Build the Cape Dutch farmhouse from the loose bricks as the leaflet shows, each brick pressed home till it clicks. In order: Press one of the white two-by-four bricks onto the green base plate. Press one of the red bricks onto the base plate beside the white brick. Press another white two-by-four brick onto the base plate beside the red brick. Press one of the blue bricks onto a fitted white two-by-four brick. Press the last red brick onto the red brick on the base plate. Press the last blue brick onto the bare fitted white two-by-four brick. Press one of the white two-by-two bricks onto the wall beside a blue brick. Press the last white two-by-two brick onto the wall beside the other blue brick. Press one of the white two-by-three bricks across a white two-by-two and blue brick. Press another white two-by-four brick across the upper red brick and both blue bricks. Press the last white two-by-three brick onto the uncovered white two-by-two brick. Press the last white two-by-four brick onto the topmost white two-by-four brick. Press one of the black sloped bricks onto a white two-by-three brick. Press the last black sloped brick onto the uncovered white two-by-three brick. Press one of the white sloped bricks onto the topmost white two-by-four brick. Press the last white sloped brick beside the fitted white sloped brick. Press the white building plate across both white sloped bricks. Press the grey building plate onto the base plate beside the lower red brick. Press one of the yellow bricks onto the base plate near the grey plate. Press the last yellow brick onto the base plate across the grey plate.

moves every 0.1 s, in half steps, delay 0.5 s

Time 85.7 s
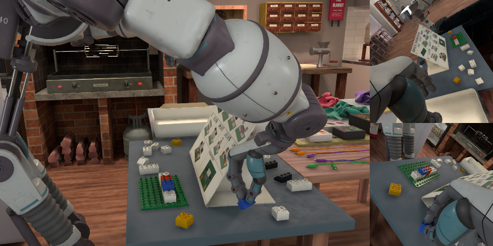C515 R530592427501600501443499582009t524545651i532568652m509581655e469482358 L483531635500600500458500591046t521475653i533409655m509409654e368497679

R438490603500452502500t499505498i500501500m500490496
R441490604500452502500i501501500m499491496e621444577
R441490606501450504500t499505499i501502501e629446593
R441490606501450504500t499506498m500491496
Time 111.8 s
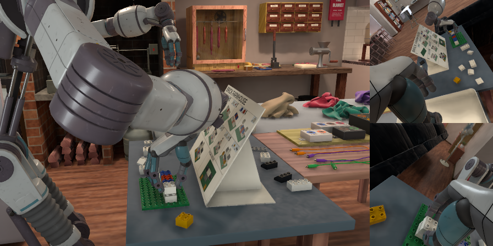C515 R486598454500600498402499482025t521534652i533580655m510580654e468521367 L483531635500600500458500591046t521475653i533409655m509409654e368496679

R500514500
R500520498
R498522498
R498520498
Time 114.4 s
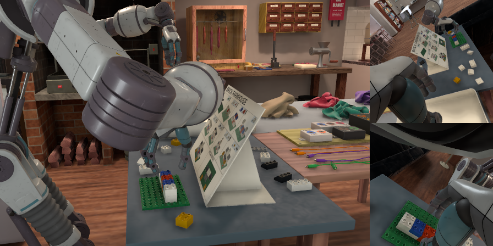C515 R485589469499600497403499478056t521520653i533596655m509596654e476527375 L483531635500600500458500591046t521475653i533409655m509409654e368496679

R492508610502490500500e580488605
R492508610502492500500e564500607
R492508610504492501500e556502610
R490508610504492501500e544506611
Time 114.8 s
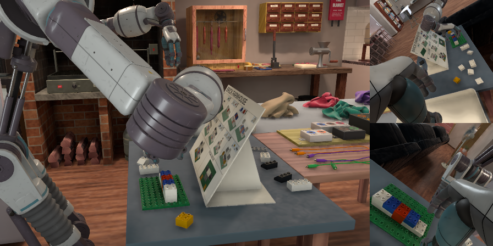C515 R483591491499600497404499472056t521520653i533596655m509596654e489538394 L483531635500600500458500591046t521475653i533409655m509409654e368496679

R491508608502492500500e530516613
R492508610502492500500e524512614
R491508608502492500500e529494615
R490510600504492499500e523492606
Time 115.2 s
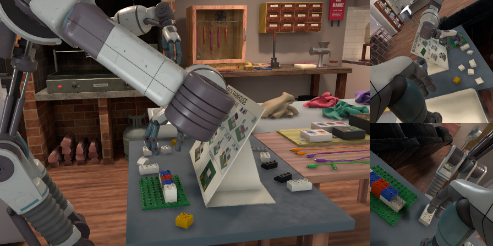C515 R482593514500600498406499466056t521520653i533596655m509596654e505537417 L484531635500600500458500591046t521475653i533409655m509409654e368496679

R491512590504492499500
R494518567502494500500
R498518545502496500500
R499516520
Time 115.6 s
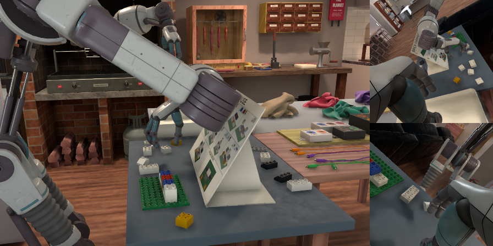C515 R480594537500600498408499460056t521520653i533596655m509596654e513539441 L483531635500600500458500591046t521475653i533409655m509409654e368496679

R499508506
hold
hold
hold
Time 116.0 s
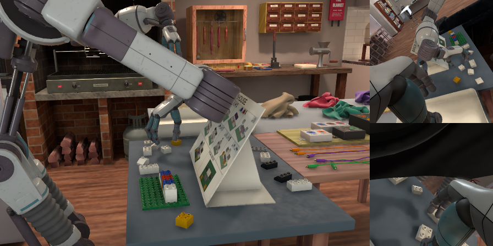C515 R479597554500600499410499456056t521520653i533596655m509596654e515540461 L483531635500600500458500591046t521475653i533409655m509409654e368496679

R500518498500496498500t500501501i500499500m500499501
R499536494500494498500t500505501i500495500m500496501
R499540494500496500500t500508500i500492500m500492500
R500526498t500510500i500489500m500490500
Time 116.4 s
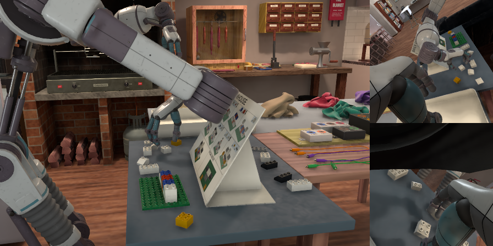C515 R479599555500600500411500455056t521520653i533596655m509596654e515541464 L483531635500600500458500591046t521475653i533409655m509409654e368496679

R500512500t500511500i500489500m500489500
Rt500510500i500489500m500489500
Rt500510500i500494500m500494500
Rt500500499i500498499m500498499
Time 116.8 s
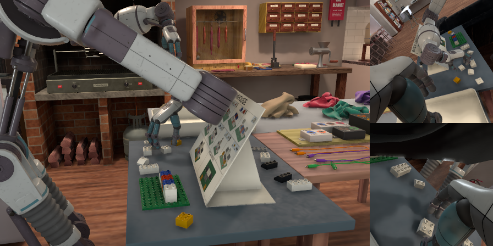C515 R479604555500600500412500453051t521522654i533594655m509594655e514542464 L483531635500600500458500591046t521475653i533409655m509409654e368496679

Rt501510497i499495498m500495497
Rt502521493i499489496m500489495
Rt503530491i498486496m499486495
Rm499487495
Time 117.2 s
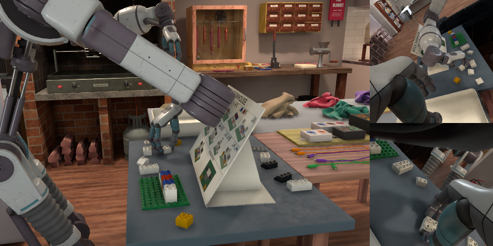C515 R479606555500600500412500453029t521533654i534581655m509582655e513543464 L483531635500600500458500591046t521475653i533409655m509409654e368496679

R500498500t503528491i498486496m499486495
R500480498i498485496
R501462492
R502448469500504500500
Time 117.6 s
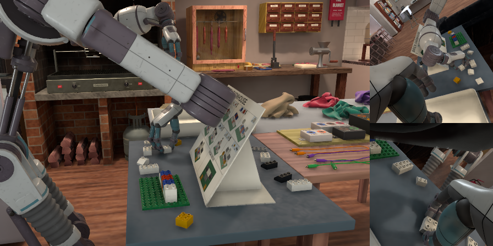C515 R479606555500600500412500453027t521534653i534581654m509581654e513543464 L483531635500600500458500591046t521475653i533409655m509409654e368496679

R501448441500508500500
R501460415500512500500e506474406
R503474399498514500500e498474389
R502486391498514500500e489474380
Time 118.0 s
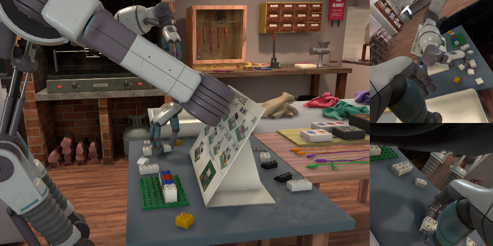C515 R479603554500600500412500453025t521535653i533580655m509581654e513543463 L483531635500600500458500591046t521475653i533409655m509409654e368496679

R502492389498514502500e482474377
R502492391498514502500
R504492391498514500500
R504492391498514500500
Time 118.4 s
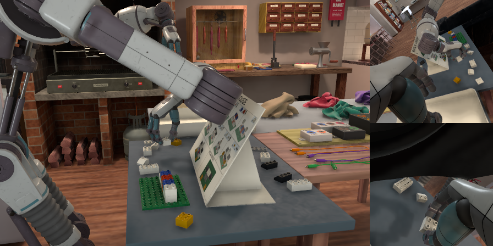C515 R479594541501600500409501459025t521535653i533580655m509581654e515538451 L483531635500600500458500591046t521475653i533409655m509409654e368496679

R503494393498514500500
R502498401498514500500
R503502411498512500500
R501512427498510500500
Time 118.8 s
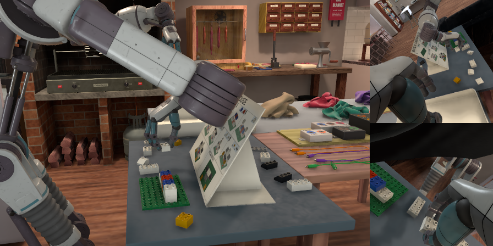C515 R479592519501600500405501468025t521535653i533580655m509581654e512532426 L483531635500600500458500591046t521475653i533409655m509409654e368496679

R501522445500508500500
R502528467e485486474
R502528486
R502518498
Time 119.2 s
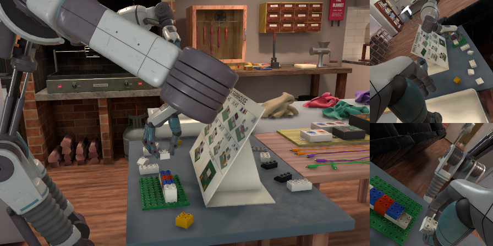C515 R480591497501600499402501478025t521535653i533580655m509581654e504524402 L483531635500600500458500591046t521475653i533409655m509409654e368496679

hold
hold
hold
hold
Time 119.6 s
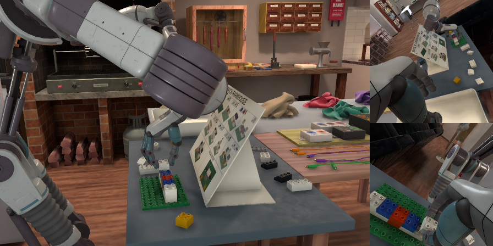C515 R480595487501600499402501482025t521535653i533580655m509581654e497518390 L483531635500600500458500591046t521475653i533409655m509409654e368496679

R501504496498500500500
R505506491496498502500
R505508493
R502508498500500500500
R500512500
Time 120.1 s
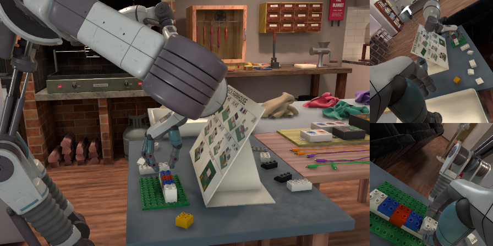C515 R480597487501600499402501482025t521535653i533580655m509581654e497519390 L483531635500600500458500591046t521475653i533409655m509409654e368496679

R500514498
R500518498
R500524498
R500518498
